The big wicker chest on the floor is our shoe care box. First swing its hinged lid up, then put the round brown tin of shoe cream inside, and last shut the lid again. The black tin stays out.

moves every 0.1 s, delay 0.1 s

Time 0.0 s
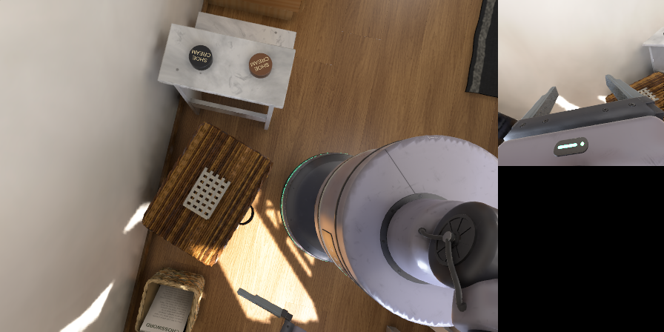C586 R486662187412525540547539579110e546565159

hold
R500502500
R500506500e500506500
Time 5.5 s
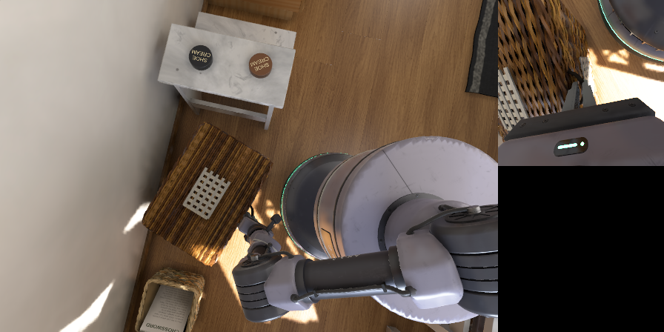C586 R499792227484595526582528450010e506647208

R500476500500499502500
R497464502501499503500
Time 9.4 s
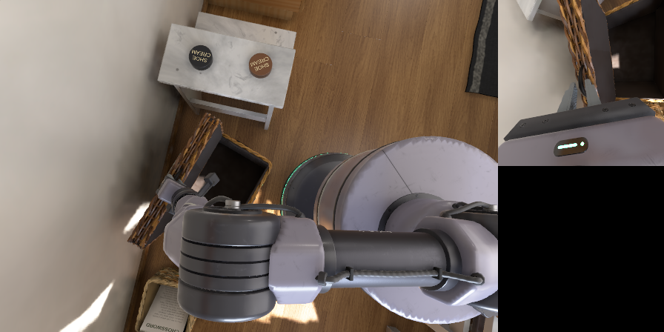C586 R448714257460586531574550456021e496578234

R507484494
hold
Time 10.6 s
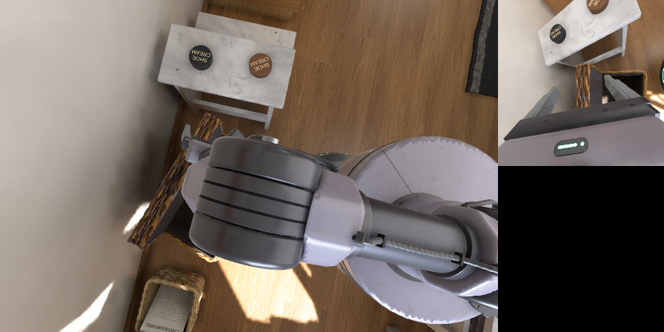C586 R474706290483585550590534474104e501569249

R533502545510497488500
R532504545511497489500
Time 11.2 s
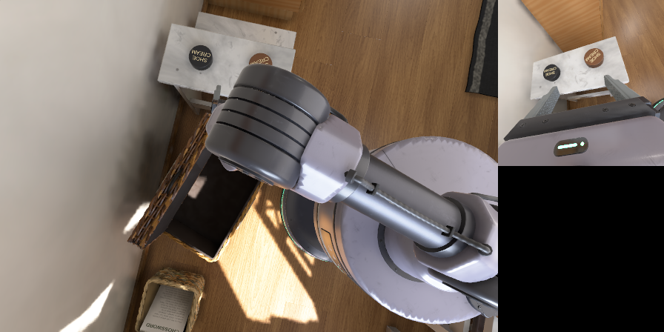C586 R496710321500573568598513487104e505581270

R528512538509498490500
R524509532508498492500
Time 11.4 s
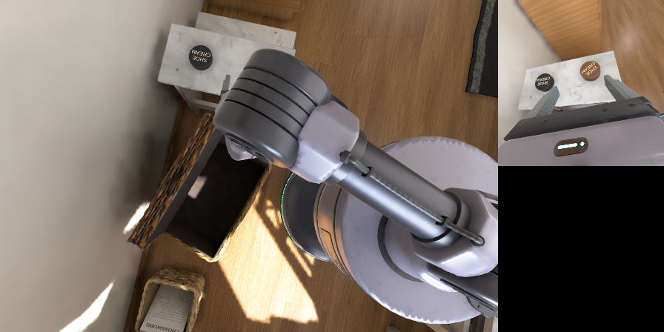C586 R501712328503570571599507489104e506583273

R517506524507498494500
R510504514
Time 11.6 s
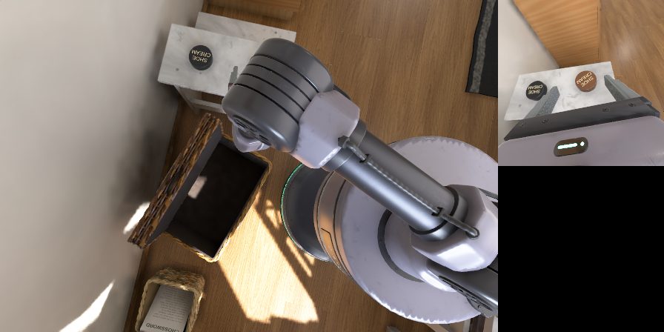C586 R506714334505566575600502491104e508588278

R504502506502500499500
hold
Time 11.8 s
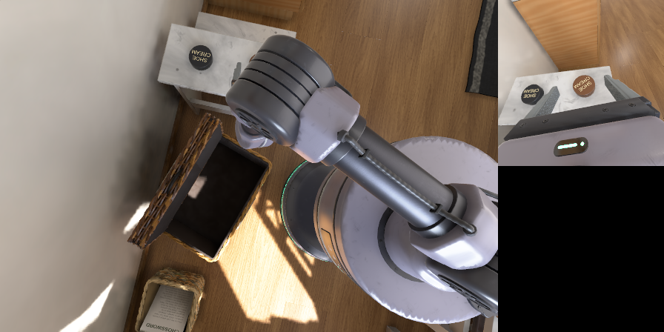C586 R507714337506564576600501491104e509591280

hold
R501510507
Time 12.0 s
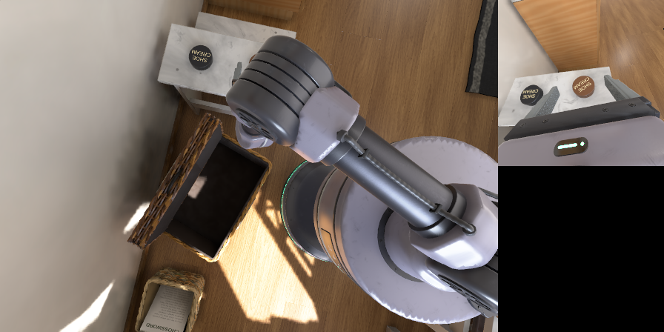C586 R507715337506564577600500491104e509591280

R502521515
R503527519
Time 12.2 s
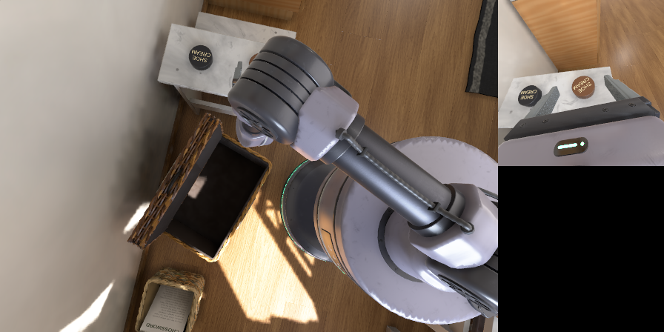C586 R508719340507564577600500491104e510596283

R503528520
R502525518
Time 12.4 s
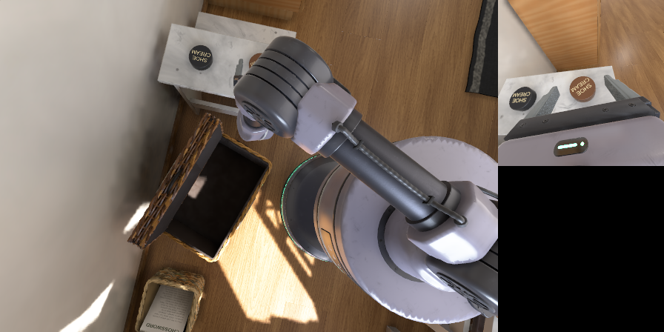C586 R508724343507564577600500491104e511599284

R501521515500499500500
R501518512
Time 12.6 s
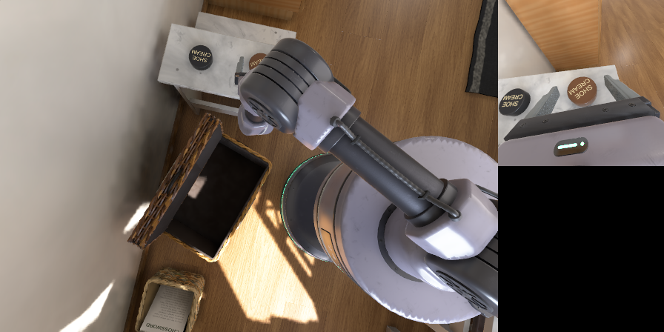C586 R509730348507564577600500491104e513608287

R501514510
R501508506
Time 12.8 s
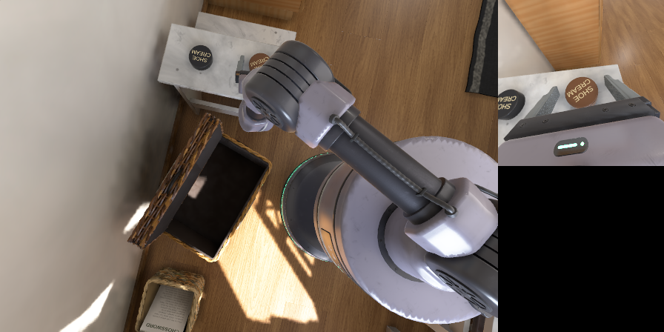C586 R509733350507564577600500491104e514610288

hold
hold
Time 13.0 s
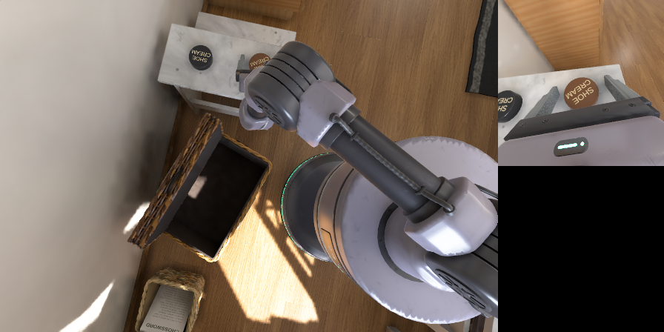C586 R509734351507564577600500492104e515612289

hold
R500500500500500500460
R500500500500500500460
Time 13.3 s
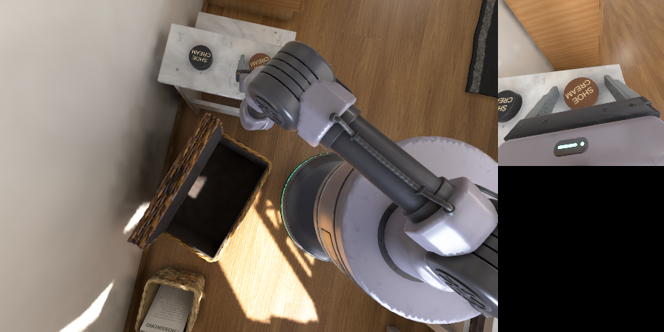C586 R509734351506564577600500492104e515612289

R500500500500500500460
R500500500500500500460
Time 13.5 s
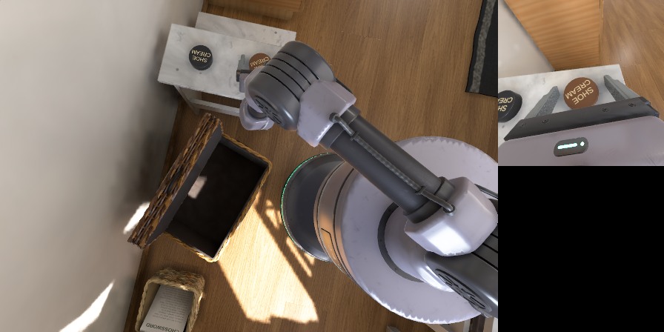C586 R509734351506564577600500492093e515612289

R500500500500500500460
R500500500500500500490
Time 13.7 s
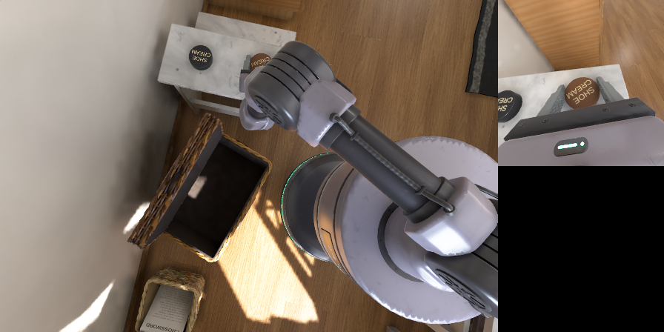C586 R509734351506564577600500492071e515612289

R500498499500500500490
R499485497500500500490
R498472492
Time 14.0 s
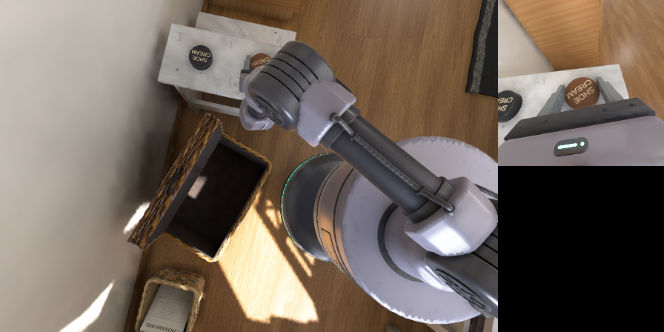C586 R509734351506564577600500492071e515612289

R495472477499498500500
R492479462498496499500
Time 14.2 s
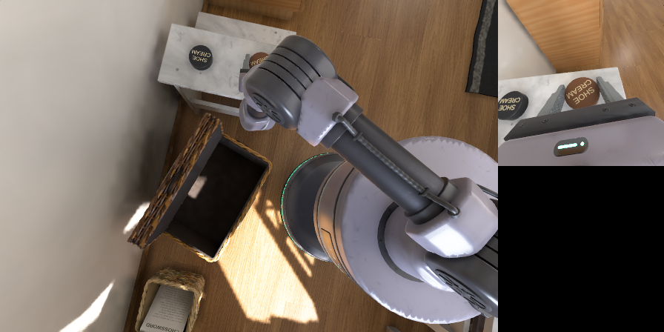C586 R509728349506564577600500492071e514605288

R490488454498496499500
R489497450498495499500
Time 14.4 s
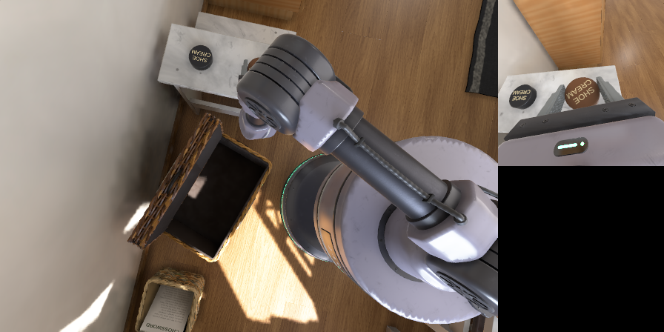C586 R507723341503565576600500496071e511599284

R489501447498494499500
R488502446497494500500
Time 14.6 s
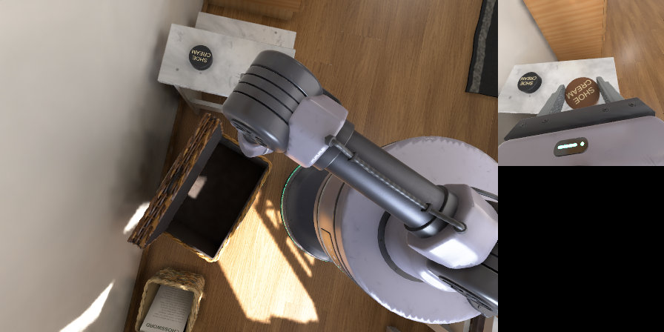C586 R504722327500566575600499501071e503597273

R488502447497494500500
R489502447497494499500
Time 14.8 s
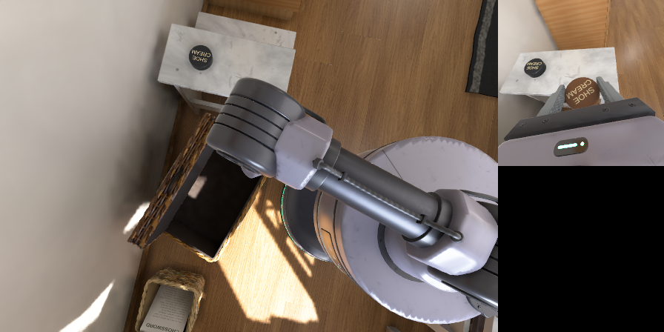C586 R502722318497567574600499504071e501597268

R488504446496494499500
R488506446496494499500
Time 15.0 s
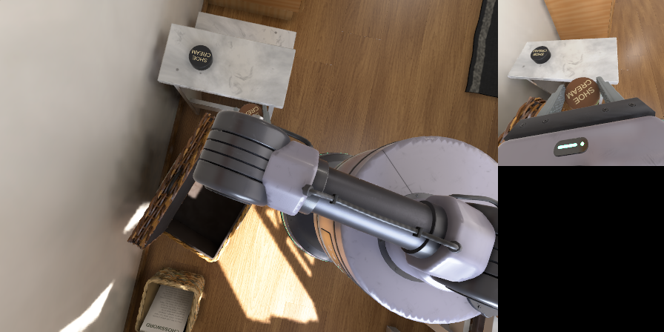C586 R499723303493569572599499510071e495596253

R488511448496494499500
R487516449496493499500
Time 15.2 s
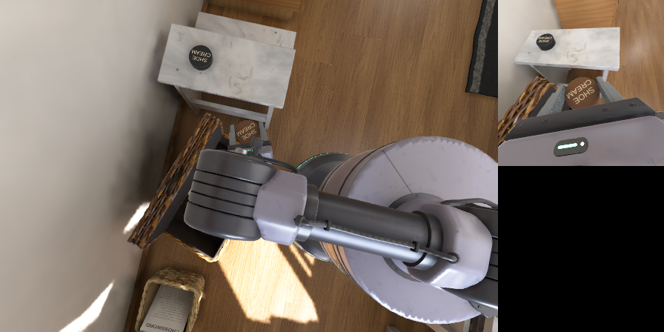C586 R497724294491570571599499513071e494597248

R487525453496492500500
R488534459496492500500
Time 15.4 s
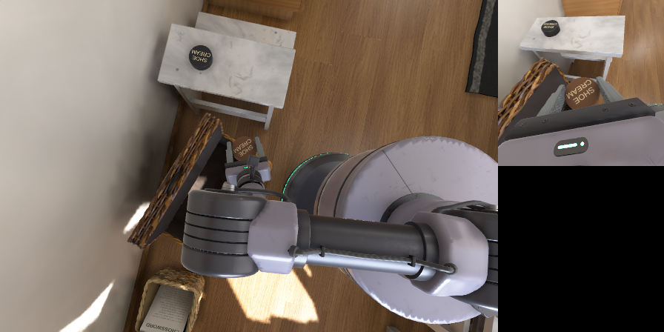C586 R494727283488572569598498518071e492599237

R489542470496492499500
R491548481496492499500
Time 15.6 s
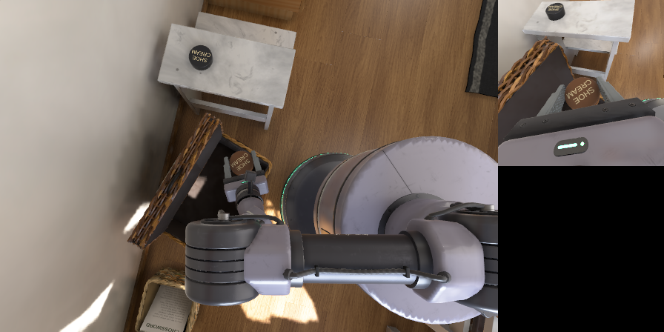C586 R492735274485573567597499524071e491606228

R493552491496493500500
R494554498496494500500
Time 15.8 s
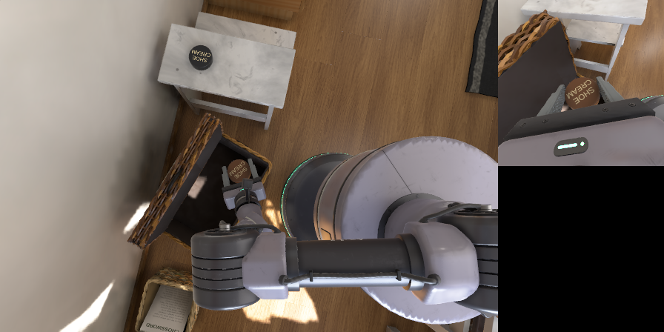C586 R490745270482575564596498529071e492615225

R494553501496494500500
R495552501496494501500
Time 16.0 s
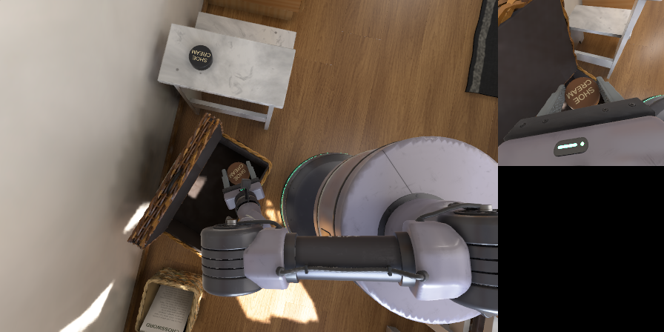C586 R489757269480576562594498533071e494626227

R496547500497495501500
R498541500
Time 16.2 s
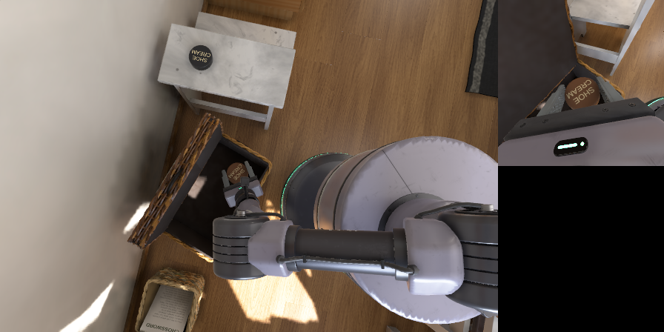C586 R487769270478577559593499537071e498636229

R499533500
R500525499
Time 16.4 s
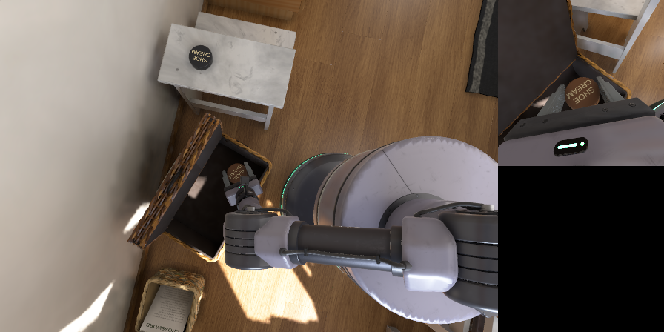C586 R487778270476578558592499538071e502645230

R500513499
R500504499499499500500
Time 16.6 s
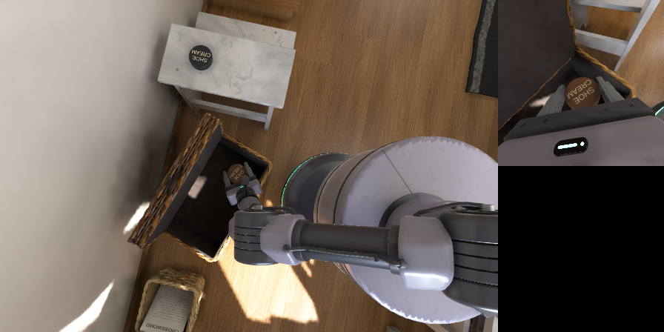C586 R487784270476578558592500539071e505651230

hold
hold
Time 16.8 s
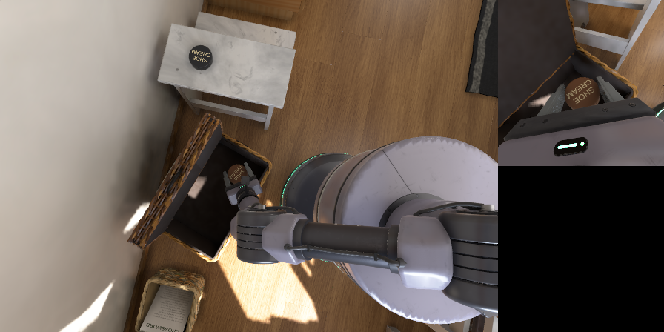C586 R487785270476578557592500539071e506652230

R500500500500500500515
hold
hold
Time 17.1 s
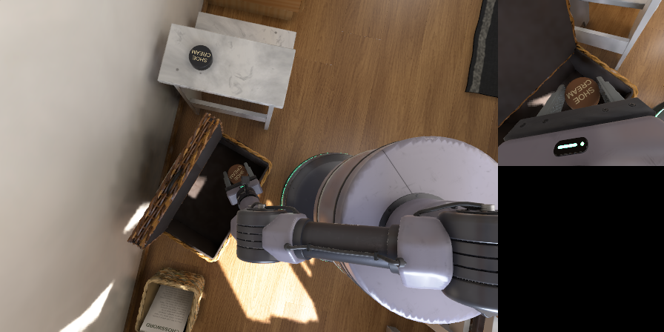C586 R487785270476578557592500539071e506652231

hold
hold
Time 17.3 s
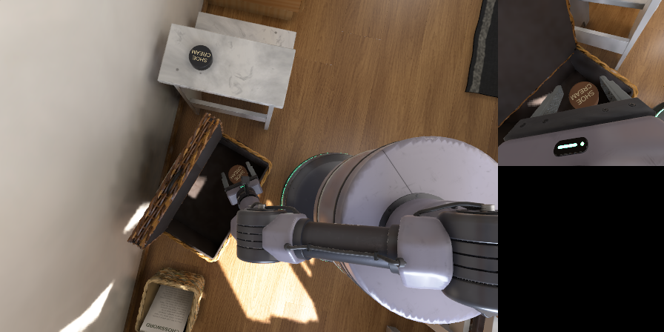C586 R487785270476578557592500539086e506652231

hold
hold
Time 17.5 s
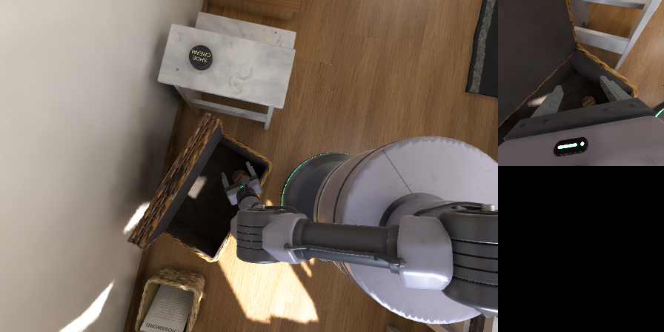C586 R487785270476578557592500539086e506652231

hold
hold
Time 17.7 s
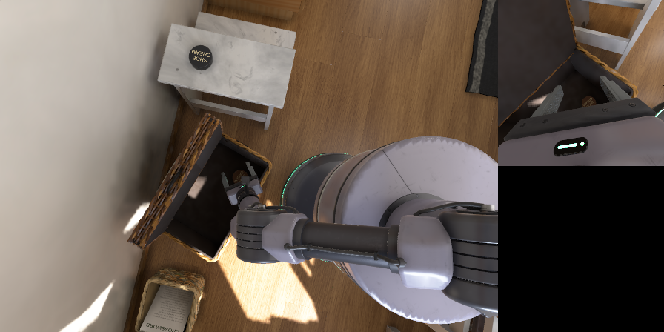C586 R487785270476578557592500539086e506652231

R500486500500500500460
R499471500500501501460
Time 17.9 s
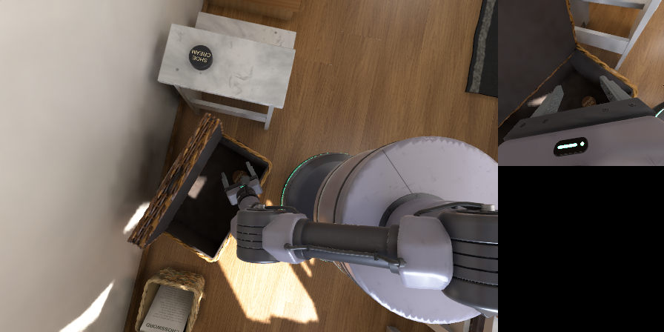C586 R487783270475578557592500540086e504649230

R499461499499502501460
R498454498498503502460
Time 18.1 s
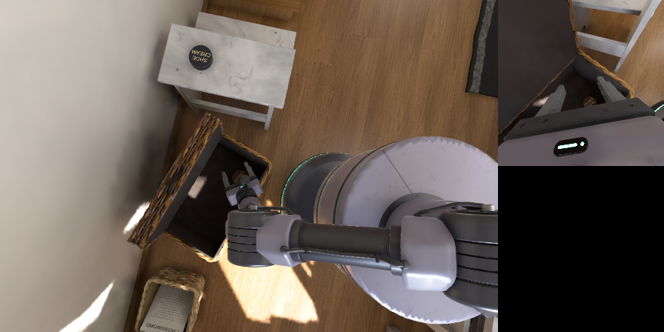C586 R487777269475578557592501539063e502645230

R496451496497505503471
R494452495496507504500
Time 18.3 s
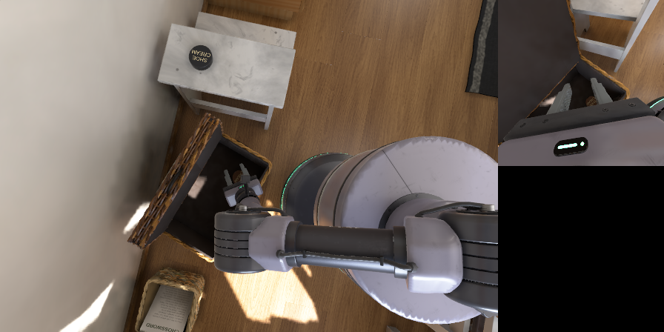C586 R486766268475579555593504537046e497635231

R493452493495508505500
R491453491493510506500
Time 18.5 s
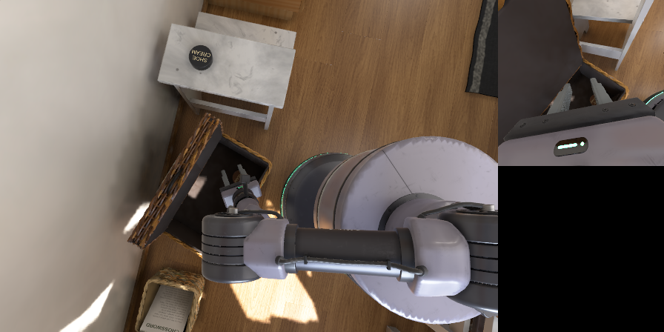C586 R484752266474581553595511530024e492618230

R490453490492511508500
R489453489492512509500
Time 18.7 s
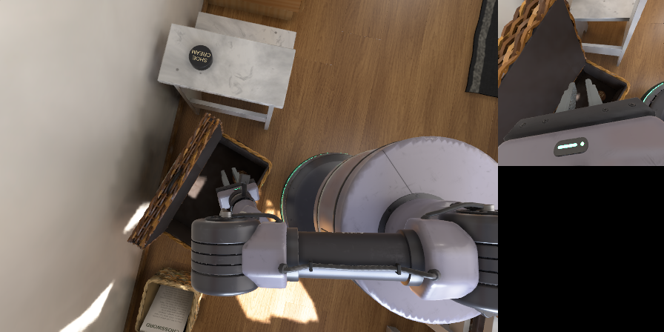C586 R482742264473583550596518521024e491606230

R488453488491513508500
R488454488491513508500
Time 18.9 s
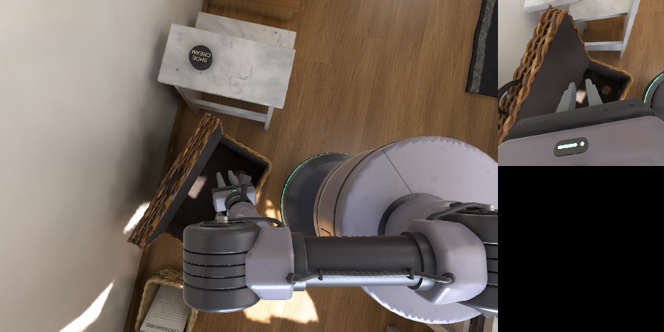C586 R479731261472584547596526510024e492594229

R486455489490513509500
R482456489489514510500
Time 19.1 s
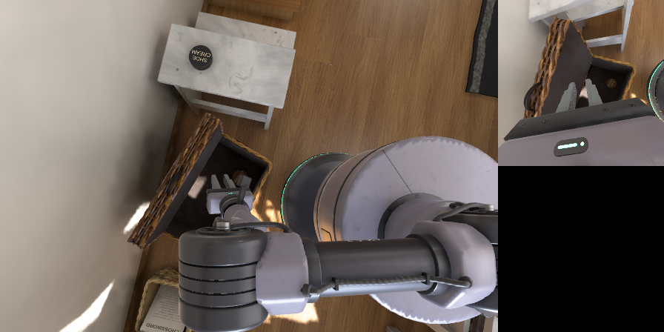C586 R476721258471585543594533499024e494583229

R475460490489515511500
R468467491488516512500
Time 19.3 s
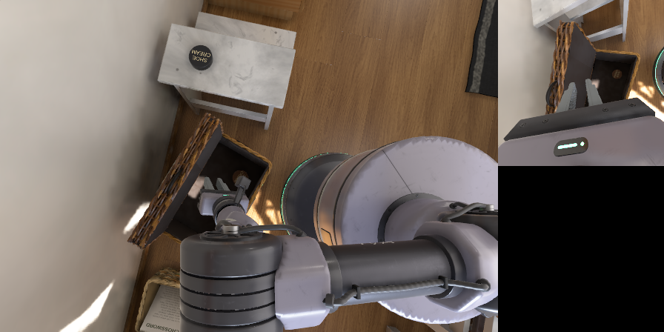C586 R473714257469586540592538489024e496578229

R461483496488516512500
R457498500489514510500
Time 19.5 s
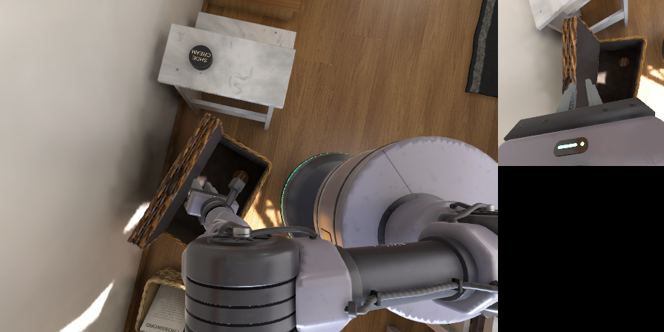C586 R465708255466586536585545474024e498570230

R463504501491510508500
R473504501494507506500
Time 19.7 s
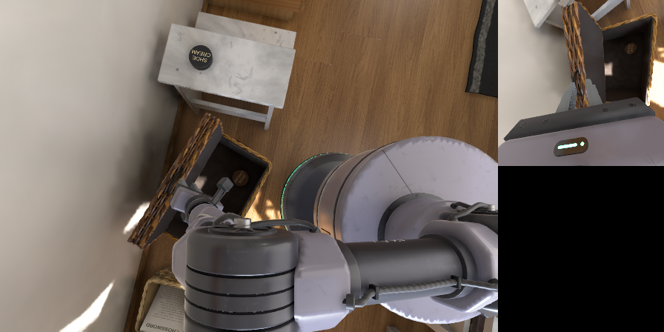C586 R456709255463587533579548462024e498571231

R485503501497504504500
R493502500
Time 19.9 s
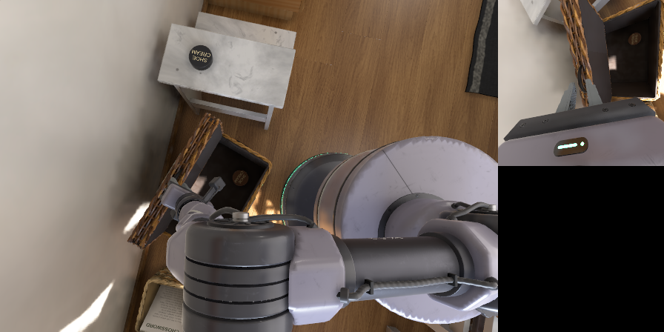C586 R450710255462587532575550456024e497573233

R497500499499500501500
hold
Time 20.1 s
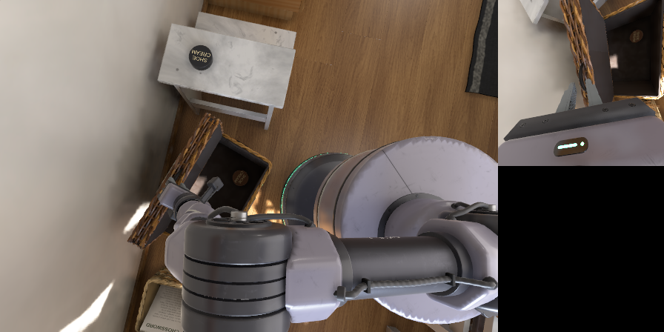C586 R450710255461586532575550456024e497574233

hold
R497508503
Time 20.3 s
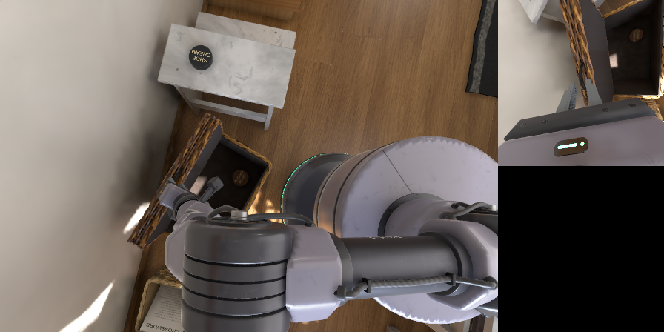C586 R450710255461586531574550455024e497573233

R493517506
R491519507
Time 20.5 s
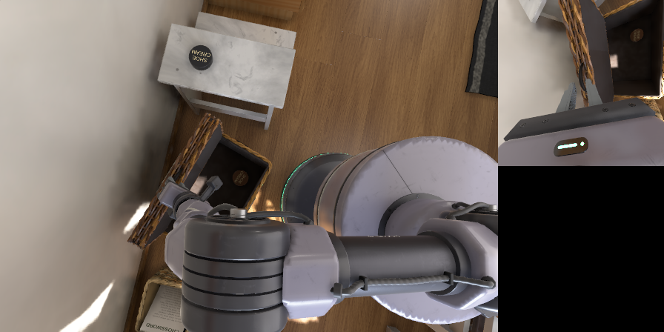C586 R449712256461587531574550455024e497575233

R492516506
R494513506
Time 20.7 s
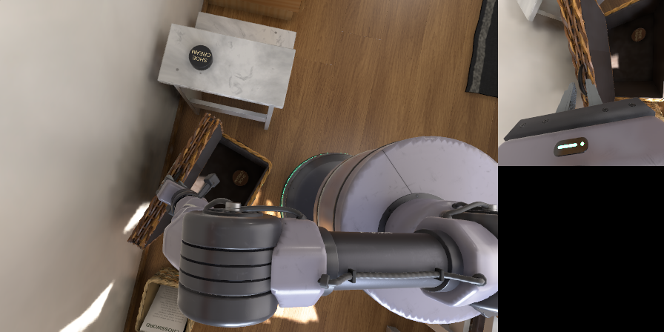C586 R447716258461587531575550456024e495579235

R495512505
R497507502
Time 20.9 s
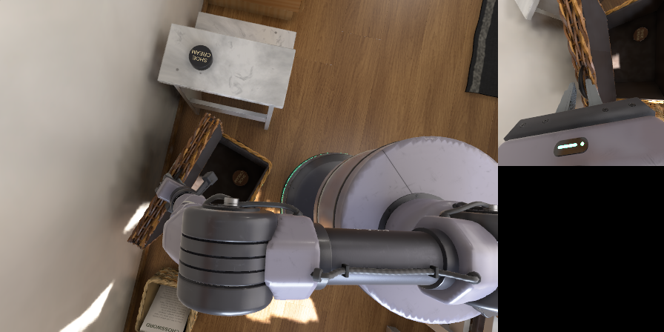C586 R445719259461587531574550455024e494583236

R498502500
hold
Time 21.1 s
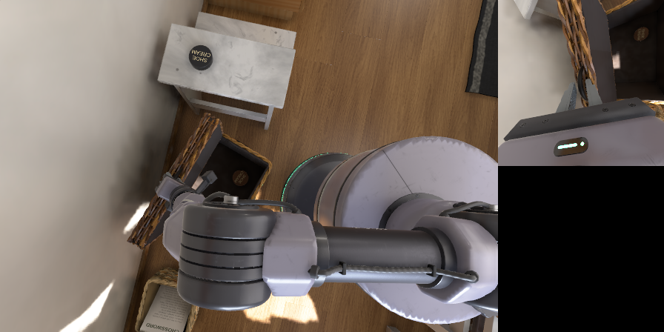C586 R445720259461587531574550455023e494584236

R499501500
R499501500500500500477
hold
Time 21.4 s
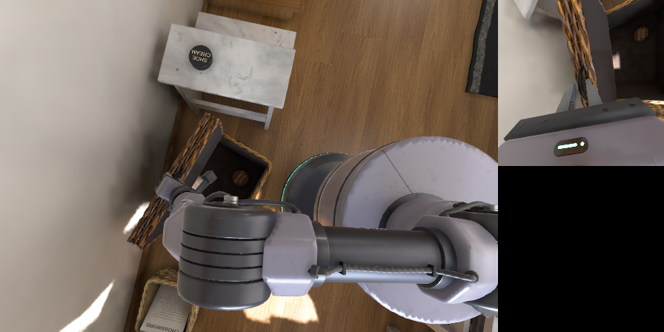C586 R445720259461587531574550455023e494584236

hold
hold
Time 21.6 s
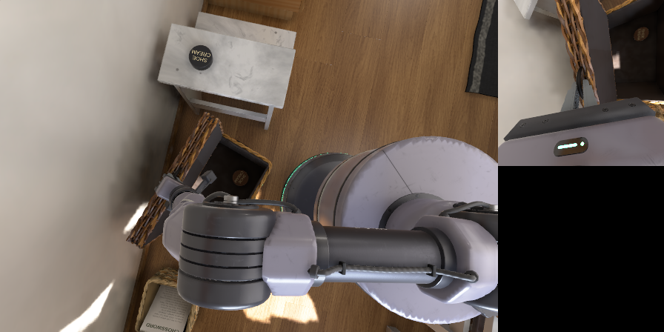C586 R445720259461587531574550455009e494585236

R502501499
R511503493
